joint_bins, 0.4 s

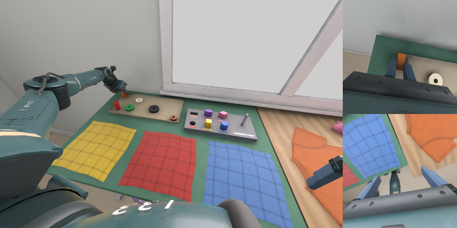R joints 106 69 -89 131 -76 98 -117, 328 -257 965, 0 0 -100, 0 -100 0, 110. L joints 81 54 -100 36 -72 42 -13, 631 604 819, 56 10 -82, 17 -99 -1, 17. Torso joints 318. Base. Head 24 41. Camera 106 34 1254, 69 31 -66, 41 -91 0

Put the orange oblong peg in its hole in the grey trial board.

128 128 128 128 128 128 128 255 142 136 125 142 119 137 135 0 128 128 128 128 128 128
